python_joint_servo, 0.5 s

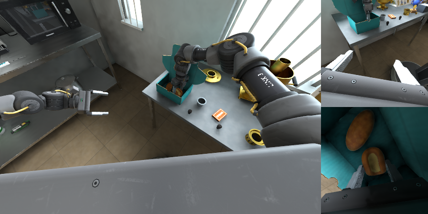R joints 89 10 -122 59 -61 16 -63, 633 -181 828, 0 0 -100, 45 -89 0, 56. L joints 81 69 -111 107 -15 29 -136, 480 268 935, 18 -86 -48, -98 -10 -18, 110. Torso joints 746. Base. Camera 120 -6 1428, 53 -5 -85, -9 -100 0
right.servo_j([1.560, 0.167, -2.136, 1.027, -1.067, 0.277, -1.102])
right.gripper.move(0.056)
left.servo_j([1.420, 1.203, -1.937, 1.870, -0.257, 0.509, -2.372])
left.gripper.move(0.110)
torso.move(0.746)
base.move(0.000, 0.000, 0.000)

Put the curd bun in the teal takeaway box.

right.servo_j([1.502, 0.145, -2.155, 0.962, -1.028, 0.271, -1.124])
right.gripper.move(0.082)
